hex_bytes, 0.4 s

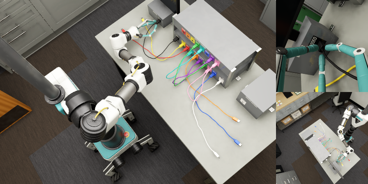R -109 1378 1019, 76 31 57, -25 95 -18, 18, tips 0 -16 199, 13 7 199, -13 8 199. Base. Camera 1428, -14 92 37, 99 15 0

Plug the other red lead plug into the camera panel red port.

7F47627467DD7AD7E3D5B8007CB80082E8198007D7814802800800800
